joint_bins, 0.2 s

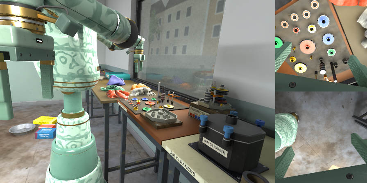R joints 67 13 95 117 67 126 7, 141 -579 251, 0 0 -100, 0 -100 0, 110. L joints 47 62 -52 117 108 -118 68, 386 321 250, 5 3 -100, 32 95 4, 110. Torso joints 527. Base. Camera 322 -858 338, 5 98 -21, 100 -4 6

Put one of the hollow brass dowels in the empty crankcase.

128 128 128 128 128 128 128 255 133 120 120 126 116 129 79 255 128 128 128 128
